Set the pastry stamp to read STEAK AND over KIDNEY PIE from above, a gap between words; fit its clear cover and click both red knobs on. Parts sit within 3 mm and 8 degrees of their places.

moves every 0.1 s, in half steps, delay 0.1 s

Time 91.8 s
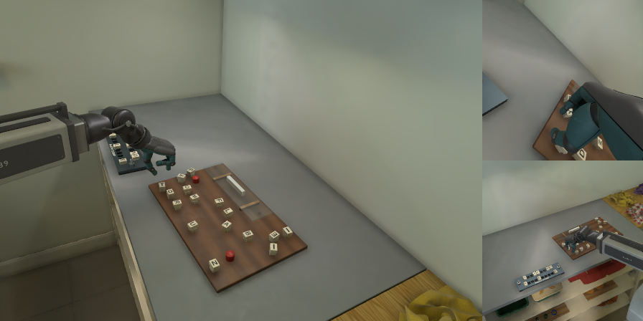C533 R449648461501600501579498561013t515525622i515570623m506535585r491531578l482532569e412597422

R606500412498486499500
R604500407498486499500
R599500407498486499500
R599502402497484501500
R594502404499484502500
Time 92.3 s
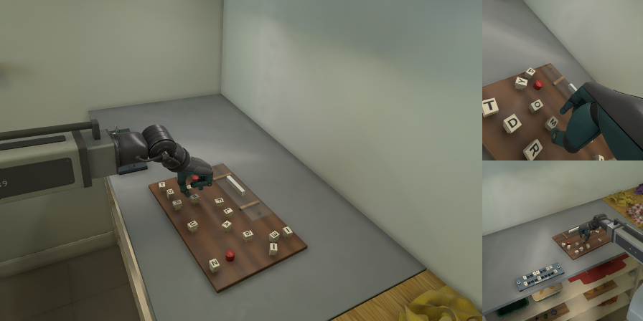C533 R477648437501600501571499571014t515525622i515570622m506536587r491531578l482532570e438597402

R585500409500486500500
R572500419498490499500
R551500442498492499500
R532500464
R514500484498498499500
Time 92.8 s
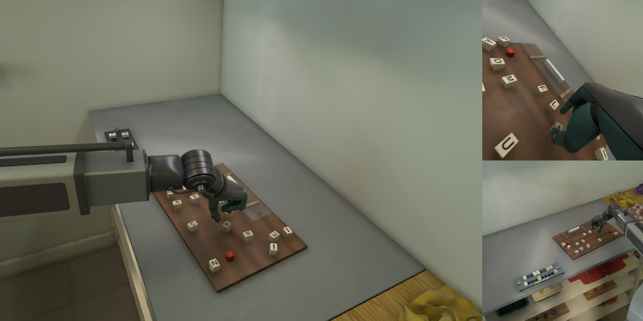C533 R497649415500600501562500578014t515525622i515570622m506536587r491531578l482532570e459598384

hold
hold
hold
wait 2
R501502503
hold
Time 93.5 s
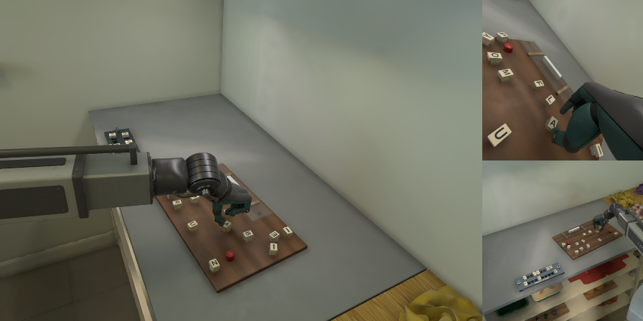C533 R499649413500600500561500579014t515525622i515570623m506536587r491531578l482532570e461598382

R499500502
hold
hold
R502512501
R502522501
R502528501
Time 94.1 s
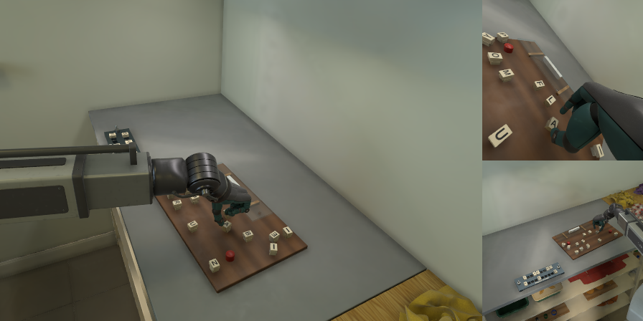C533 R499649413500600500561500579014t515525622i515570622m506536587r491531578l482532570e460598382

R502526501
R500516500
R500506500
hold
hold
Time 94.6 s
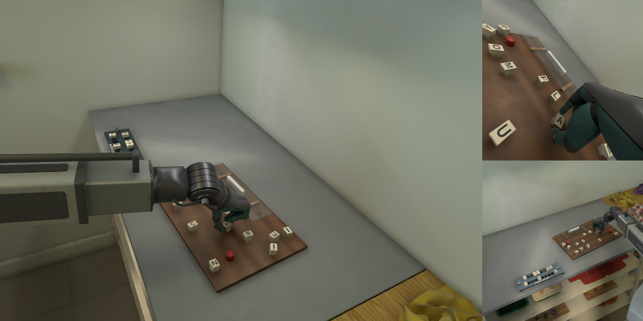C533 R499654413500600500561500579014t515525622i515570623m506536587r491531578l482532570e460602382

Rt500503500i500501500
Rt500505500i500500501
hold
Rt500504500i500498500
Rt500504500i500494499
Rt500504500i500493499
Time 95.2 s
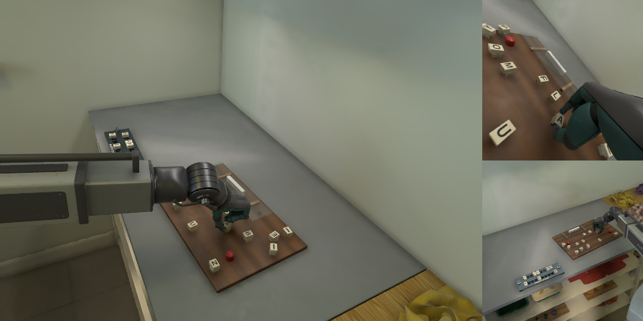C533 R499654413500600500561500579008t515530622i515569623m506536587r491531578l482532570e460602382

Rt500504500i500497500
Rt500503499i501500500r500500499
Rt501508497i501494499m500499497r500499496l501500498
Rt502513495i502487497m500498496l502499496
R501492503i502486497m500498496r500499496
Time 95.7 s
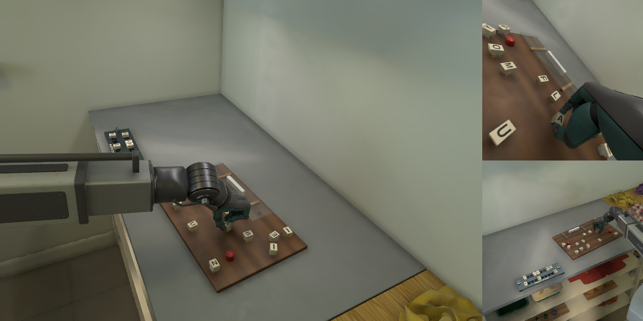C533 R499654413500600500561500579003t515533621i516567623m506536585r492531577l482532569e460602382

R498474505t501512496i502486497m500498496r500499496l502499496
R481462522500502500500m500498496r500499496l501499496
R452458553500506500500m500499496r500499496l501499496
R428470577500510500500t501513495m500499496r500499496l501499496
R415484591500512500500m501499496r500499496l501500497
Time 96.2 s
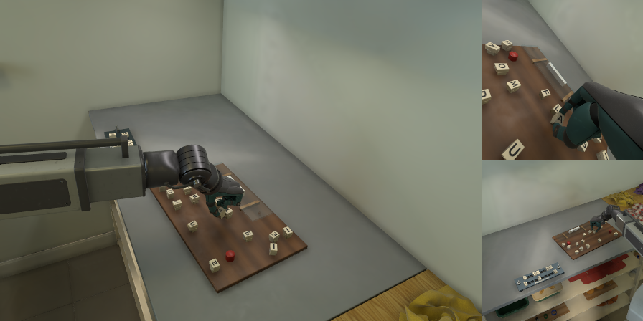C533 R492647420500600500564500577002t515533621i516566623m506533579r492529572l483530562e455597387

R411494596500514500500m501499496r500499496l501500497
R410498597500514500500m500499496r500499496
R410500597502514501500t502512496m500499496r500500496l500501498
R410502597502514501500
R410502597500512500500m500500497r500500497l500501499
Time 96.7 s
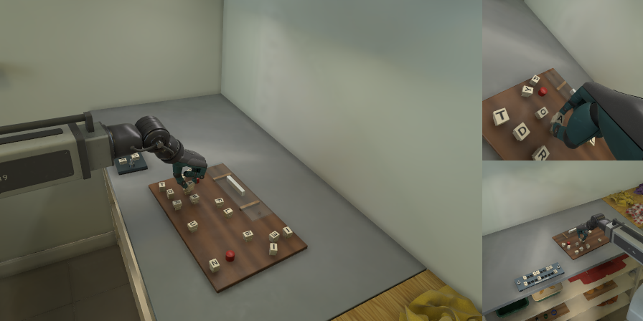C533 R468645446501600500573500568001t515534621i516566623m507532573r492528567l484530558e432595407

R412500596500512500500
R412500596502514501500m500501498r500500497
R411500596501514503500
R411502596501514503500
R413500595502512501500
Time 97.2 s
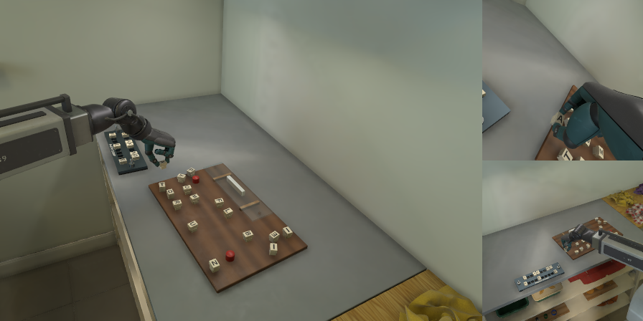C533 R444645472501600499581500559001t516533621i516566623m507533570r492528564l483531556e410595430

R410500597502512501500
R411500596502514501500
R414506593500514500500
R423516582500512500500
R443522562501508503500
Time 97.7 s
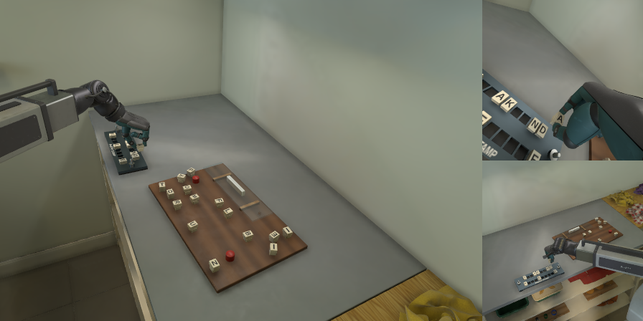C533 R420646497502600499588499548001t516533621i516566623m507533570r492528564l483531556e390595454

R467522540501504503500
R485516518
R496508505
hold
hold
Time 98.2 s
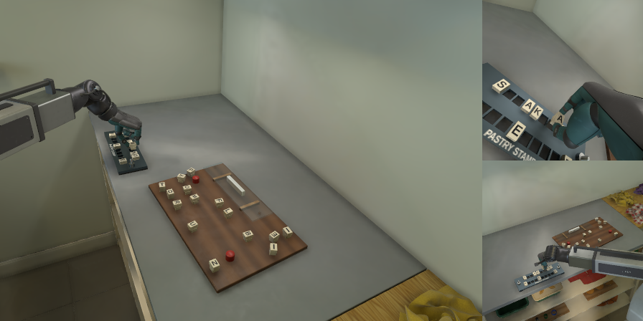C533 R413650504501600500589500546001t516533621i516566623m507533570r492528564l483531556e382599464

hold
hold
hold
R505500498
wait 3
R501502498501502498500
R499504497502502496500
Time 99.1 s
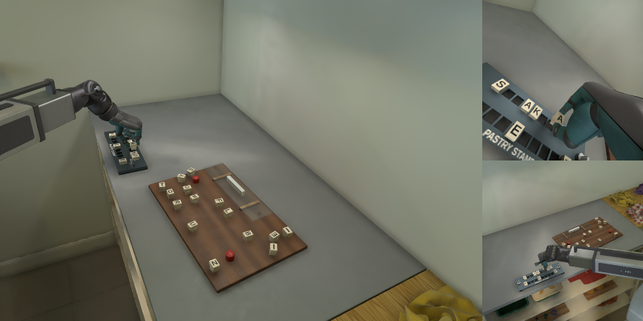C533 R413650504501600500589500546001t516533621i516566623m507533570r492528564l483531556e383599464

R497508497500500496500
R497510497500500496500
R500512500
R502512501
R503512499
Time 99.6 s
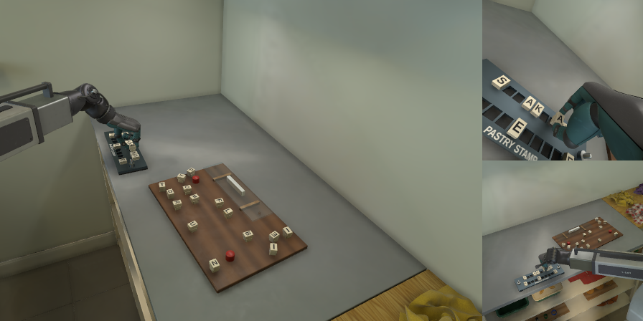C533 R412653503504600500589496545001t516533621i516566623m507533570r492528564l483531556e380602464

R501512498
R501512498
R502510501
R502508501
R503504499
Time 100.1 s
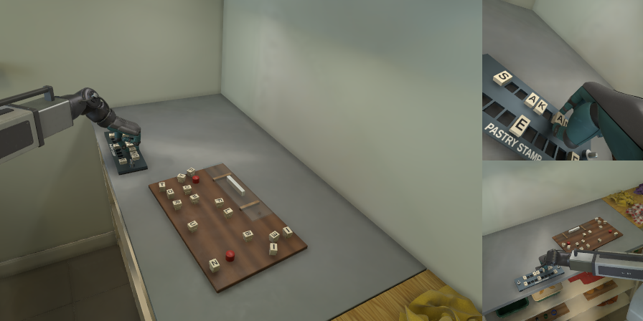C533 R412656503504600500589496545001t516533621i516566623m507533570r492528564l483531556e380604463

hold
hold
hold
Rt501507498i501492499r500500499
Rt500501500i500499500r500500499
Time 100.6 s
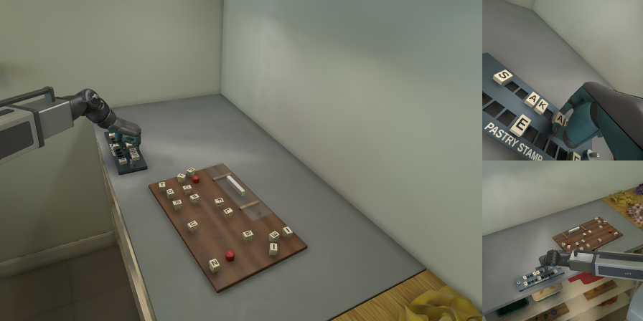C533 R412656503504600500589496545001t516533621i516566623m507533570r492528564l483531556e380605463

Rt500499500i500501500r499500500
Rr499500500
Rt500499500i500501500r500500499
Rt500499500i500501500r501500500
Rt500496500i500503500
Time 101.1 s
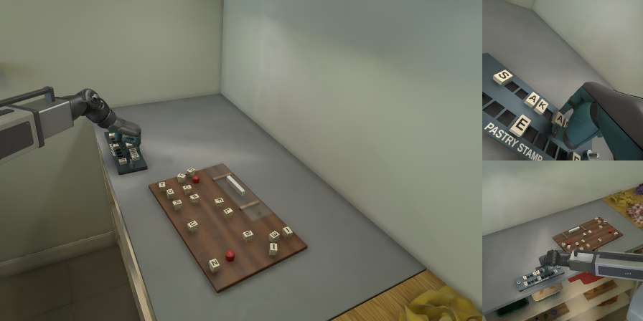C533 R412656503504600500589496545004t515532622i516569623m507533570r492528565l483531557e380605463

Ri500503500
Rt500496500i500502500
Ri500499500r499500499
hold
Ri500497500
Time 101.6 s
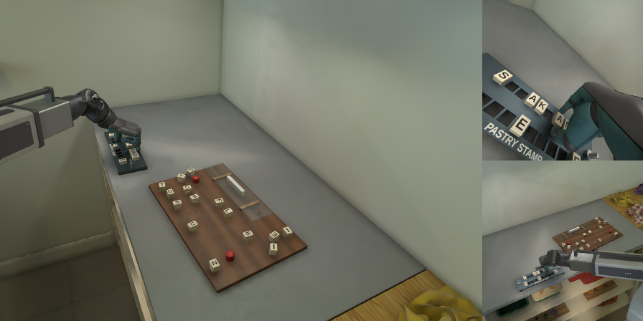C533 R412656503504600500589496545009t515528621i516571623m507533570r492528565l483531557e380605463

Rt500501500
hold
hold
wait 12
R504484500
R512468492
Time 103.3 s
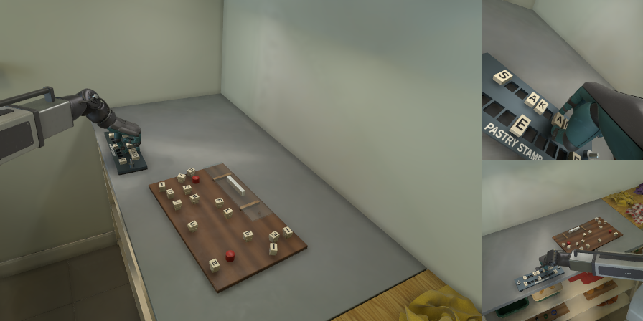C533 R413655503504600500589496545007t515528621i516568623m507533570r492528565l483531557e381604463

R541462468497498501500t500496500i500501500m500502505r500501504l500500502
R570468442496496500500i499502500m499502510r500501506l499500509
R594480424496494498500i499503500m500501506l499500507
R601494418495494498500t500498501m499502509r499502506l500501509
R602500417495494498500r499502505l500501506
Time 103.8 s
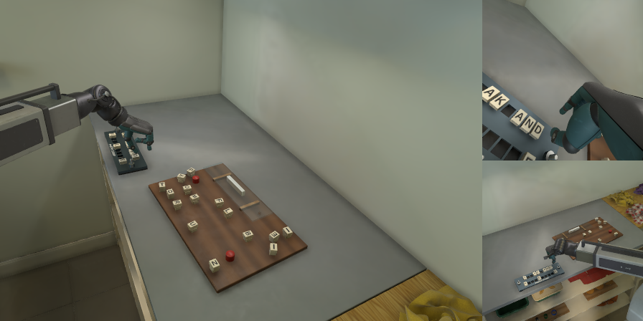C533 R428649490504600498588497548013t515525621i515570623m507534578r492529571l482531564e391598454

R603500417495494498500t500499500m500501506r499502504l500501506
R604500416495494498500m500501504r500501503l500501502
R604500416495494498500r500500502l500501502
R602500415493494497500m500501502
R602500417494494495500
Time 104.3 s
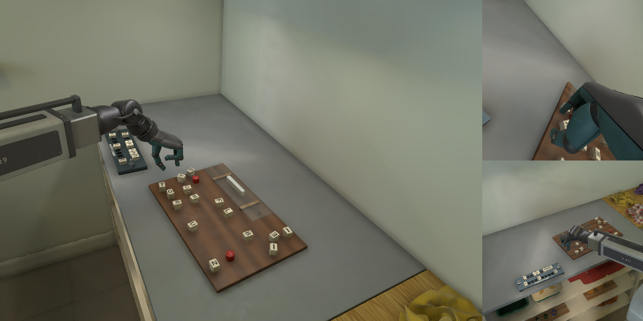C533 R455649468506600493585498553015t515524622i515571623m506536586r491531578l482532569e413598436

R601500418495494496500
R602500417495494498500
R602500417495494498500
R601500418494494495500
R601500418494494495500
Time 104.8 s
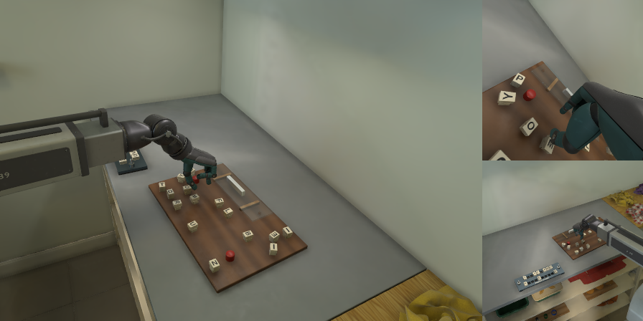C533 R484648443510599488581499559015t515523622i515571623m506537587r491531578l482532570e439598415

R601502418495494498500
R603502417495494498500
R603500417495494496500
R601500418495494496500
R600500416494494495500
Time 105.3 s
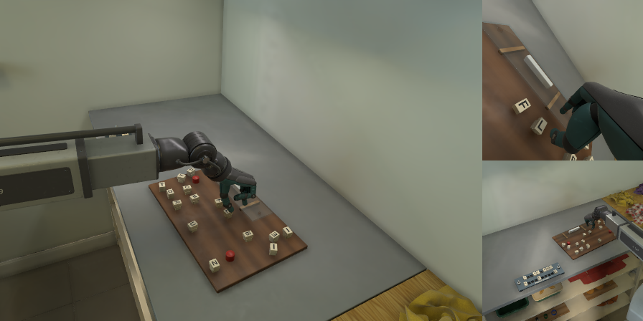C533 R508649423513598485577500563015t515523622i515571623m506537587r491531578l482532570e458598402

R592500423494494495500
R580500435495494496500
R557500456
R535500472498498499500
R517500488
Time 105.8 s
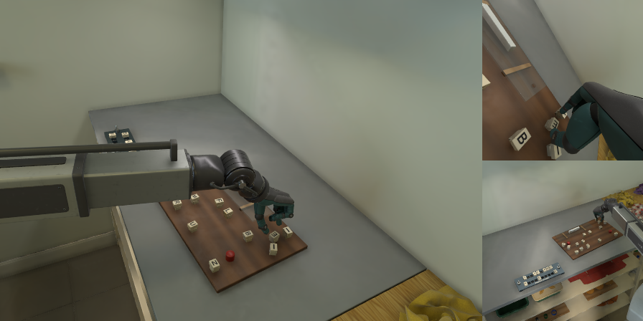C533 R529649406516597482574500567015t515523622i515571623m506537587r491531578l482532570e478598388

hold
hold
hold
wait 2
R498500504
hold
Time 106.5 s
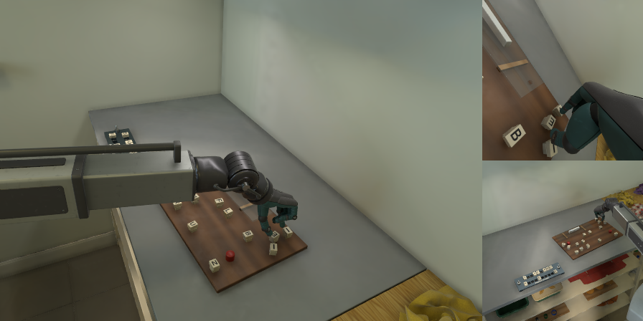C533 R530649405516597482574500567015t515523622i515571623m506537587r491531578l482532570e480598387

R499500502
hold
hold
R500512500
R500522500
R502528501
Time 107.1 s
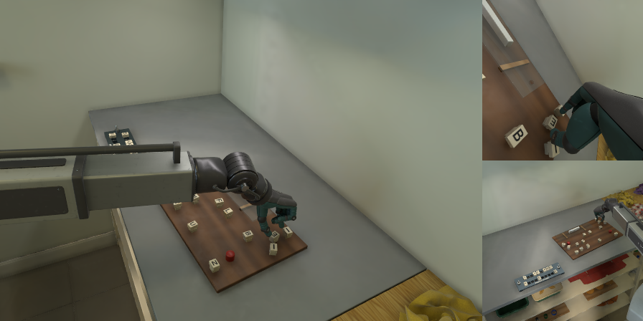C533 R529650405516597482574500567015t515523622i515571623m506537587r491531578l482532570e479599387

R502526501
R500516500
hold
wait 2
Rt500503500i501493499
Rt500504500i501492499
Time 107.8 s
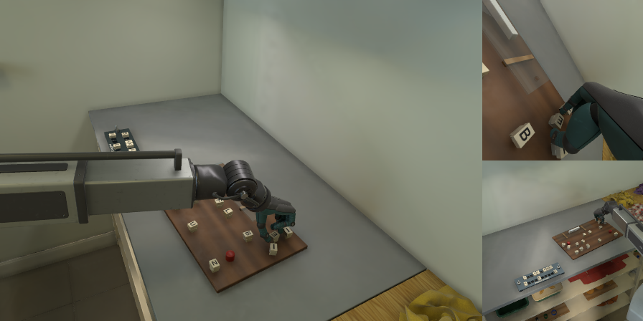C533 R529654405516597482574500567015t515523622i515571623m506537587r491531578l482532570e479603387

Rt500504500
Rt500504500i500499500
Rt500504500
Rt500499500
Rt499500500i500502500
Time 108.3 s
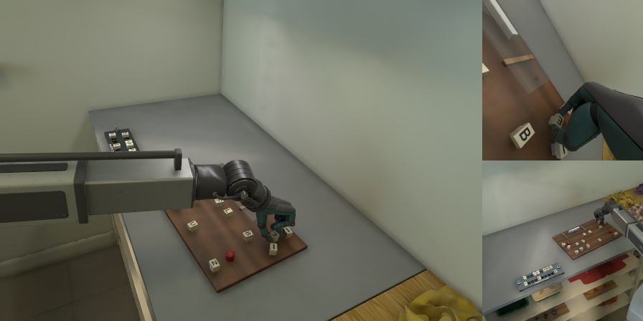C533 R529654405516597482574500567008t515528622i516565623m506537587r491531578l482532570e479603387

Rt500506498i500496499m500499499r500500499l501500500
Rt501513496i501490498m500498496r500499496l501499497
Rt502515495i502486497l502499496
R499492502m500498496r500499496
R498474505500498500500t501512496m500498496r500499496l502500496
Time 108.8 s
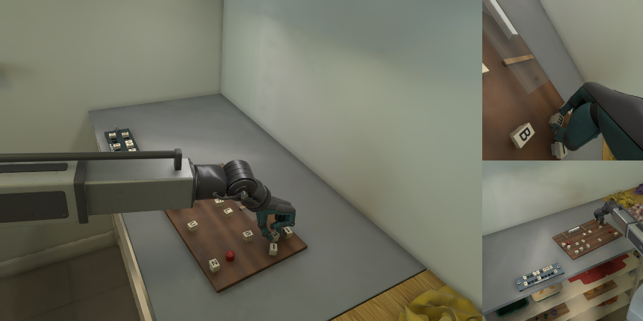C533 R529654405516597482574500567004t515531621i516564622m506535584r492531575l482531567e479603387

R477462522500484500500m500498496r500499496l501499496
R444460551500464500500m500499496r500499496l501499496
R418468575500446500500m500499496r500499496l501499496
R406484587500438500500m500499496r500499496l501500497
R399496592502434501500m500499496r500499496l500500497
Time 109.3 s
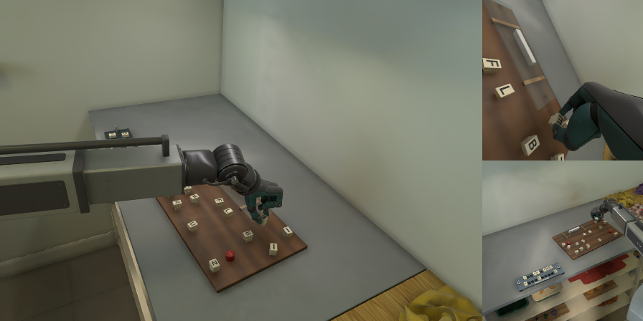C533 R519646415520597486557500582003t515531621i516564622m506533578r492529570l484530561e473596390

R397500592501434503500m500499496r500499496
R400502591501434503500
R400502591501432503500m500500497r500500497l500501499
R399502592501432503500
R399502592501432503500
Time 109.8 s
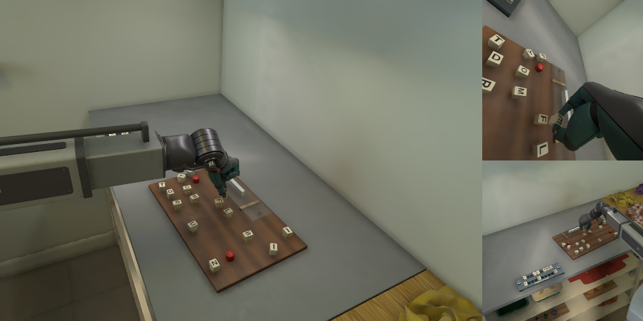C533 R490645442525597501495501600002t515531621i516564622m507532572r492528566l483531557e459595405

R401502591501432503500m500501498r500501498
R401502593501432503500
R401502591501434503500
R401502591501434503500
R401500593501432503500
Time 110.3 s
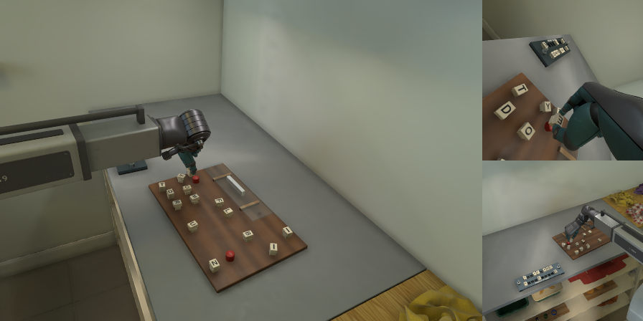C533 R466645464521597513444501583003t515531621i516564622m507533570r492529564l483531557e454595423

R403500592501432503500
R403502592501434503500
R401502593499434502500
R402502594499434502500
R402500594501432503500
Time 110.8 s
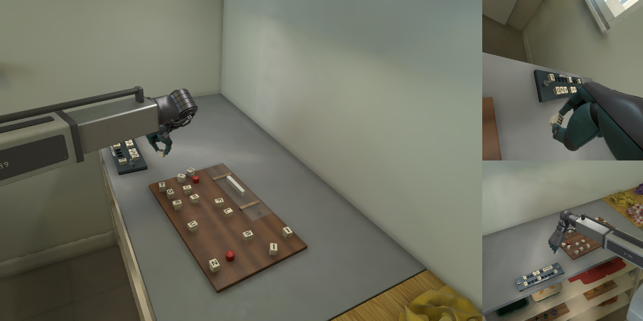C533 R439645489510597522407501536003t515531621i516564622m507533570r492529564l483531557e445595453

R402500594501432503500
R402500594499434502500
R409506590499438502500
R417516581501442503500
R435522561502456501500
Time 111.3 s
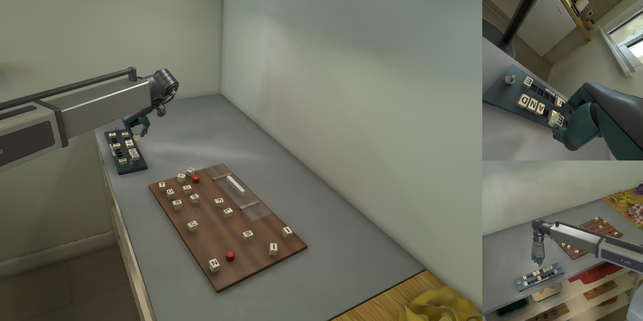C533 R411646515493597523404500471003t515531621i516564622m507533570r492529564l483531557e426597497

R461522537500474500500
R481516518500486500500
R495508506
hold
hold
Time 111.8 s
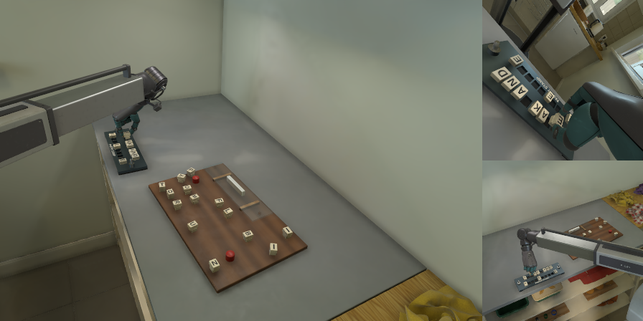C533 R403651523489597521411500454003t515531621i516564622m507533570r492529564l483531557e420600506

hold
hold
R503498497
hold
R503498497
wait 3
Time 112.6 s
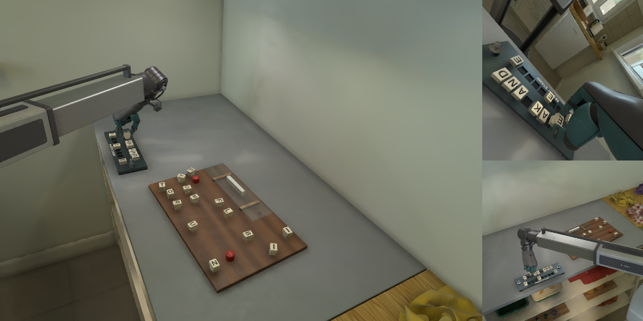C533 R403650523489597521411500454003t515531621i516564622m507533570r492529564l483531557e421600505

R503502499498502504500
R503506499496504509500
R504510502498504510500
R502512501t502512497r500500498
R503512499
R501510498
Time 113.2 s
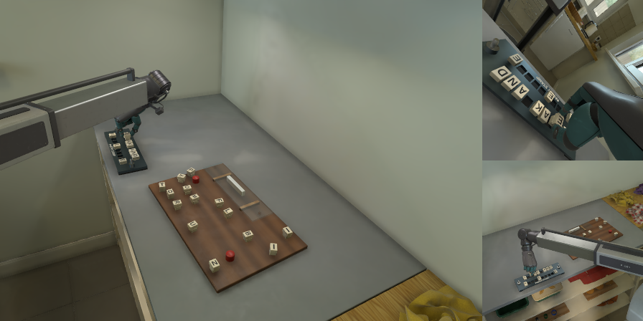C533 R403652523485597520410495456003t515531621i516564622m507533570r492529564l483531557e423603506

R503510499
R503510499
R503510499
R501510498
hold
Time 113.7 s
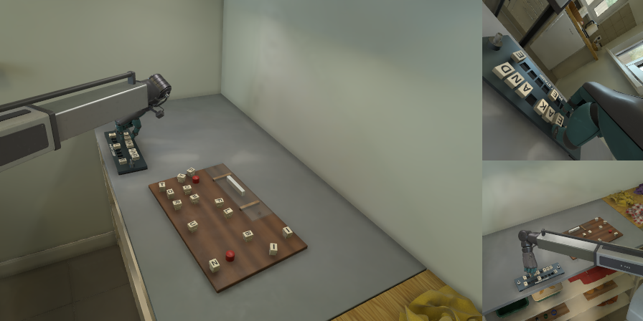C533 R403655523485597520410495456003t515531622i516564622m507533570r492529564l483531557e423605505

R503502499
hold
hold
Rt501509497i501489498
Rt500504499i500496499r500500499
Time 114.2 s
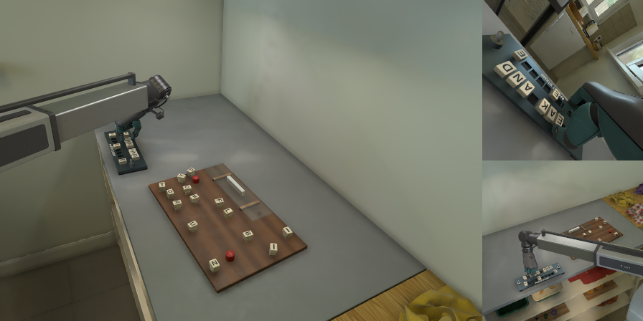C533 R403656523485597520410495456002t515531622i516564622m507533570r492529564l483531557e423606505

Rt500499500i501500500r500500499
R500500500i500501500r499500500
Rt500499500i500501500r499500500
Ri500501500r500500499
Rt500497500i500503500r500500499
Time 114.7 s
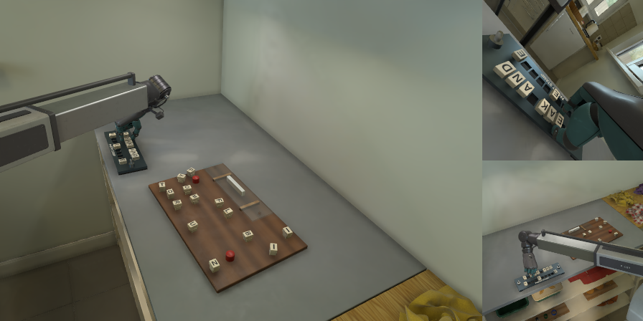C533 R403656523485597520410495456005t515529622i516566623m507533570r492529564l483531557e423606505

hold
Rt500497500
R503500499i500499500
R503498499t501498500i500498500
R506484496498502499500
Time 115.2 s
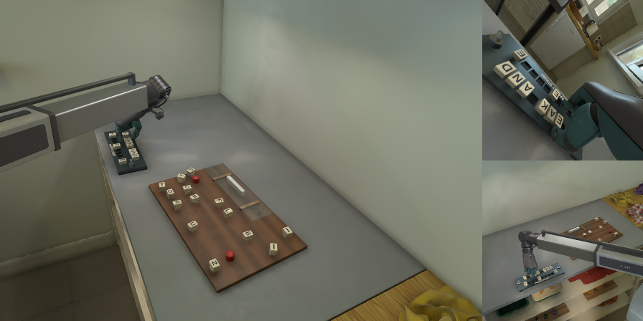C533 R403656523485597520410495456008t515527621i516568623m507533570r492529564l483531557e423606505

R511466490498504499500m500500502r500500501l500500502
R539462463496516498500t500498500i500502500m500500506r500500503l500500506
R568468432493528497500i499503500m500500509r499501509l500500509
R591482412489536495500i499503500m500502508l500501509
R596492405487538494500i499502500m500501505l500501505
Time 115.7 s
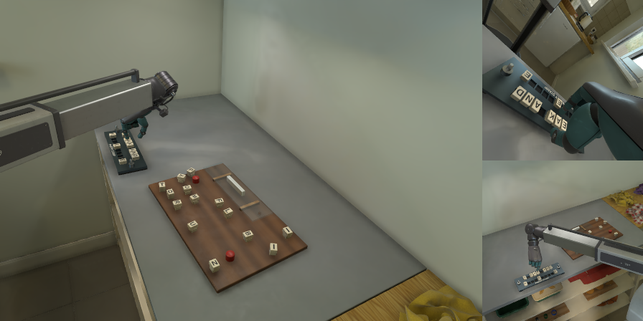C533 R413649513490598518405496470011t515525621i516569623m507533577r492529571l482531563e430600496

R598498404487540494500m500501503r500501503l500502504
R600498405486540496500m500501503r500501503l500501502
R603500404486540496500m500501503r500501503l500501502
R599500407486538498500t500500501m500501503r500501502l500500502
R593500411486536498500m500501503l500500503
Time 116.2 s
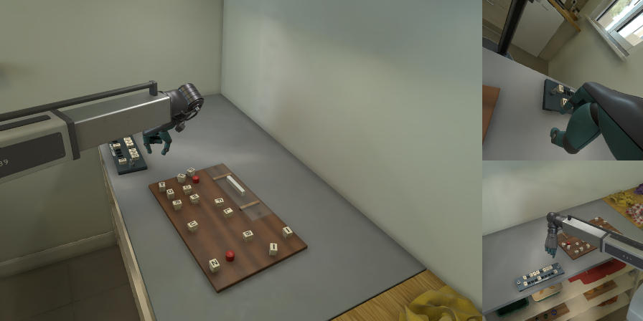C533 R442649484499600508401498510013t515524622i515570623m507535583r491531577l482532568e454598463

R585500420487532499500m499501503
R562500440489524500500m499501503
R542500462494516499500
R519500482496508498500m500501501
R507500494
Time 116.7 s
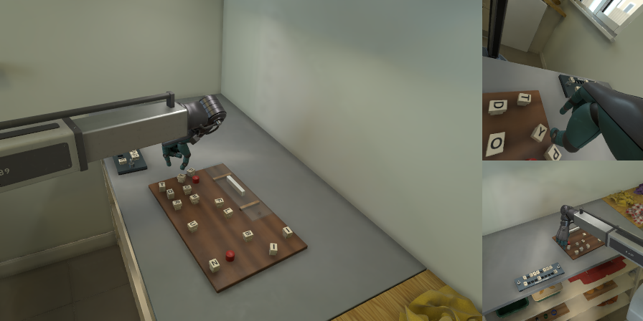C533 R457649470500600500405500530014t515524622i515570623m506536587r492532578l481532570e465598450

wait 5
R500500500
hold
hold
hold
B500493500
B500484500
